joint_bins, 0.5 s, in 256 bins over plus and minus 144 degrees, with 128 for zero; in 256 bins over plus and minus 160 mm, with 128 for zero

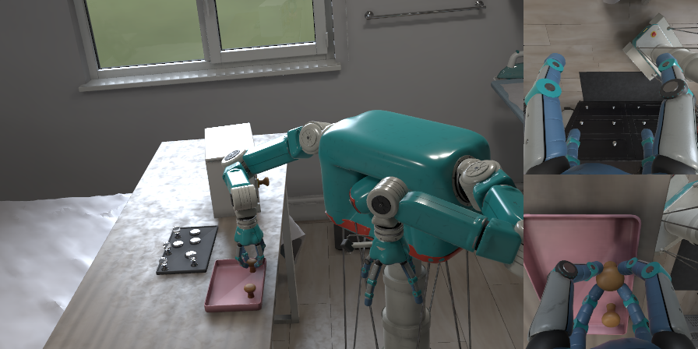R joints 25 65 -34 132 67 -98 -31, 327 -315 55, 0 -1 -100, -1 100 -1, 28, tips 0 -21 122, 21 0 122, 0 20 122, -21 0 122. L joints 71 68 -46 124 -79 105 -17, 378 254 252, 0 1 -100, 0 -100 -1, 126, tips 0 73 123, 73 0 123, 0 -73 123, -73 0 123. Torso joints 494. Base. Camera 1277 1009 1065, -56 -72 -41, -76 65 -11

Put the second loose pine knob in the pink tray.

127 127 127 127 126 129 127 27 128 128 128 128 128 128 128 128 128 128 128 128 128 128 128 128 128 128 128 255 128 128 128 128 128 128 128 128 128 128 128 128 128 128 128 128
